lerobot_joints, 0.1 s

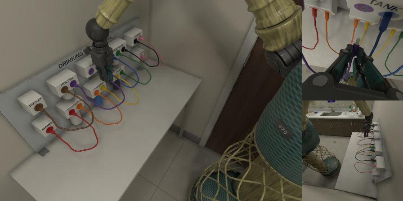R joints 142 21 -8 99 -19 -41 43, 731 -468 310, 0 -2 -100, -74 -67 2, 13. Torso joints 781. Base. Camera 683 231 867, -17 -67 -72, -98 20 4
{"j1.pos": 141.7, "j2.pos": 21.3, "j3.pos": -8.0, "j4.pos": 99.2, "j5.pos": -19.4, "j6.pos": -40.6, "j7.pos": 43.2, "grip.pos": 11, "t1.pos": 780.9, "forward.pos": 0.0, "left.pos": 0.0, "turn_left.pos": 0.0}

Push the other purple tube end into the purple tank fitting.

{"j1.pos": 141.0, "j2.pos": 22.2, "j3.pos": -7.5, "j4.pos": 97.1, "j5.pos": -20.8, "j6.pos": -41.0, "j7.pos": 40.5, "grip.pos": 0, "t1.pos": 781.3, "forward.pos": 0.1, "left.pos": 0.0, "turn_left.pos": 0.0}
